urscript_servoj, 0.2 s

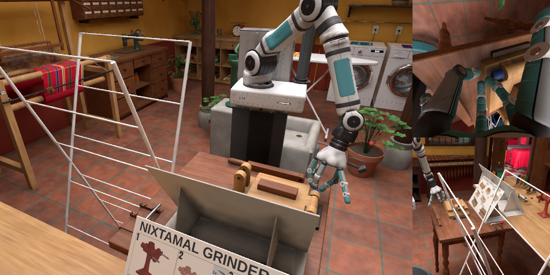R joints -50 42 111 132 -35 -22, 458 306 49, 34 -25 -91, 34 -87 37, 16, tips 0 -16 147, 112 -37 129, 9 13 147, -9 13 146, -112 -37 130. Torso joints 719. Base. Camera 1342 195 649, -84 -30 -45, -33 94 0
servoj([-0.8660, 0.7335, 1.9422, 2.3063, -0.6023, -0.3853])
rq_move(229)
set_thumb([0.000, -0.016, 0.147])
set_index([0.112, -0.037, 0.129])
set_middle([0.009, 0.013, 0.147])
set_ring([-0.009, 0.013, 0.146])
set_little([-0.112, -0.037, 0.130])
set_torso([0.719])
set_base([0.000, 0.000, 0.0000])

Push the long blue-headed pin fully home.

servoj([-0.8590, 0.7373, 1.9347, 2.3048, -0.6021, -0.3917])
set_index([0.113, -0.036, 0.129])
set_middle([0.009, 0.013, 0.146])
set_little([-0.113, -0.037, 0.130])
